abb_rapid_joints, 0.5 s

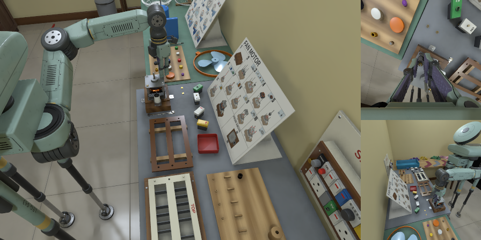R joints -95 112 83 91 68 96 -26, 584 380 130, 0 0 -100, 47 -88 0, 14. Torso joints 553. Base. Camera 571 -477 770, 6 66 -75, 99 -14 -4
MoveAbsJ [-95.5,111.6,83.5,91.1,68.2,95.8,-26.1], vmax, fine, tool0;
g_MoveTo 14.2;
Set_torso [552.9];
Set_base [0.0,0.0,0.0];

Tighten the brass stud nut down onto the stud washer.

MoveAbsJ [-96.4,112.0,83.8,91.5,67.9,95.3,-88.5], vmax, fine, tool0;
